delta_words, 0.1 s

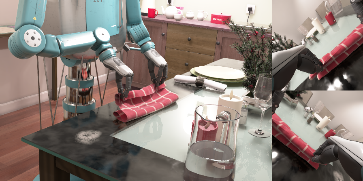R -19 414 1244, 7 100 -5, 78 -9 -62, 0, tips 15 38 126, 21 51 126, 4 48 126. L 112 413 1409, 6 100 -5, -78 8 62, 0, tips 15 -38 125, 22 -50 126, 4 -47 126. Base. Camera 490, 2 30 95, 100 -6 0

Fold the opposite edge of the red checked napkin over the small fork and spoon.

R left 29 down 19 away 22 tipnear 1t501516495i500492496m500496498 L left 28 down 19 away 23 tipaway 0 open 1t501485495i499507497m501504497 B500500500
